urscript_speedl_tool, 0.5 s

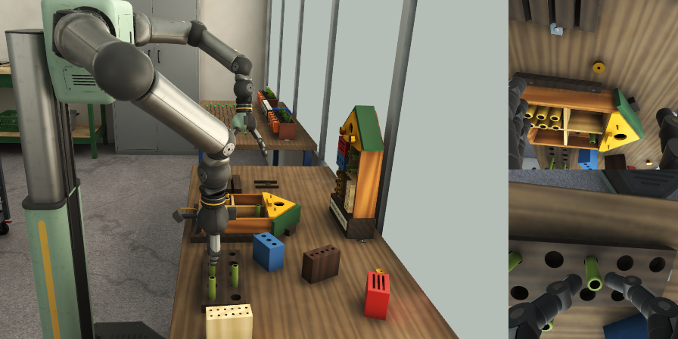R -86 576 969, -2 100 9, -26 -9 96, 22, tips 0 -21 145, 23 101 131, 0 19 146, -23 101 131. L -18 477 1530, 4 95 -30, 99 0 15, 126, tips 0 75 145, 23 -74 147, 0 -74 147, -23 -74 147. Base. Camera 659, 1 33 94, 100 -4 0

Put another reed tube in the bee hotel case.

speedl(in_tool([-0.003, 0.003, 0.000, 0.00, 0.00, 0.00]), a=5) # right
rq_move(211) # right
set_thumb([0.000, 0.000, 0.000]) # right
set_index([0.000, 0.000, 0.000]) # right
set_middle([0.000, 0.000, 0.000]) # right
set_ring([0.000, 0.000, 0.000]) # right
speedl(in_tool([0.000, 0.001, 0.000, 0.00, 0.00, 0.00]), a=5) # left
rq_move(0) # left
set_thumb([0.000, 0.000, 0.000]) # left
set_index([0.000, 0.000, 0.000]) # left
set_middle([0.000, 0.000, 0.000]) # left
set_ring([0.000, 0.000, 0.000]) # left
set_base([0.000, 0.000, 0.000])
